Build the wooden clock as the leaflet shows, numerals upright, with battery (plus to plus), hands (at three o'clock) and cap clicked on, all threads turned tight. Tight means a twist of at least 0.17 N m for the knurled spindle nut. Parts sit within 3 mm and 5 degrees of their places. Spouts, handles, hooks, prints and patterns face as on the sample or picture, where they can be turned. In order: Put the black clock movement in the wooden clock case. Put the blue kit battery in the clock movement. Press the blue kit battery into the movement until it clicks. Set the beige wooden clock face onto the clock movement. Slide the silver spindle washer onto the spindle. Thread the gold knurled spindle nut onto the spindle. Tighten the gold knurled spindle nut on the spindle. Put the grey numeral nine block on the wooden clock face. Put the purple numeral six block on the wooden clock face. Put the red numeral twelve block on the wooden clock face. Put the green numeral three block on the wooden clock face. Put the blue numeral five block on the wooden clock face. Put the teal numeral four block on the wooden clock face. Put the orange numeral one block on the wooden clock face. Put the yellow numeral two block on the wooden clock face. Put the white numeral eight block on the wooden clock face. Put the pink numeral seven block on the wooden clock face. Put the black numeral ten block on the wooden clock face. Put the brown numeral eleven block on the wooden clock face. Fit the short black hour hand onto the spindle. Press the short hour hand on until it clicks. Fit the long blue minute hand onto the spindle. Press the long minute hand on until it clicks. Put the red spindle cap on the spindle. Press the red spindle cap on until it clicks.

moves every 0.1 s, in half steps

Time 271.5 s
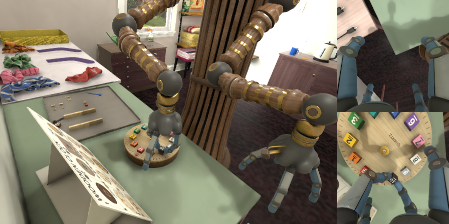C533 R508635388500600500587500451018t500481678i617500677m500519678r384500676e457541476 L603626349500600500413500550196t500610679i610500679m500390679r390500679e564573445

R502510501
R500504503
R500500503
hold
hold
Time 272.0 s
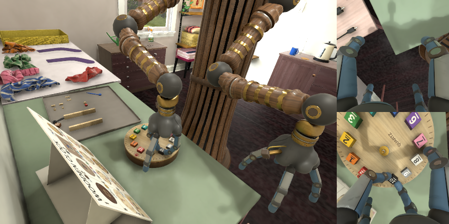C533 R508637388500600500587500451018t500481678i615500677m500519678r385500677e458542476 L603626349500600500413500550196t500610679i610500679m500390679r390500679e564573445

R500500503t500504498m500495498
Rt500499500m500499500
Rm500501500
Rt500498500m500502500
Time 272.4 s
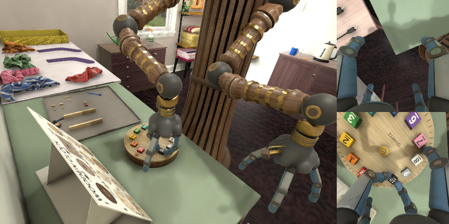C533 R508637388500600500587500451020t500479679i615500677m499519679r385500677e458542476 L603626349500600500413500550196t500610679i610500679m500390679r390500679e564573445

R499496502t500498500m500502500
R499494502t500498500i502500499m500503500r498500499
Ri504500498r496500498
Rt500499500i516500492r486500493
